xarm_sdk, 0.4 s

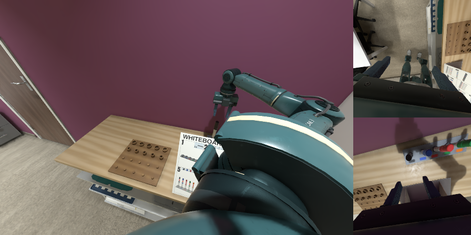R 220 -639 263, 1 0 -100, -93 -38 -1, 55. L 393 140 443, 0 0 -100, 0 -100 0, 110. Base. Head -52 36. Camera 83 -69 631, 50 -64 -59, -79 -62 0
right.set_servo_cartesian([220.3, -639.1, 263.0, -179.5, -0.2, -67.7])
right.set_gripper_position(424)
left.set_servo_cartesian([392.8, 139.6, 443.0, 180.0, 0.0, 0.1])
left.set_gripper_position(850)
base.move(0.0, 0.0, 0.0)
head.move(-52.0, 36.0)

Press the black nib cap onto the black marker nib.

right.set_servo_cartesian([196.9, -581.4, 269.2, -179.6, 0.2, -67.7])
right.set_gripper_position(699)
left.set_servo_cartesian([392.8, 139.8, 442.9, 180.0, -0.1, 0.1])
base.move(0.0, 0.1, 0.0)
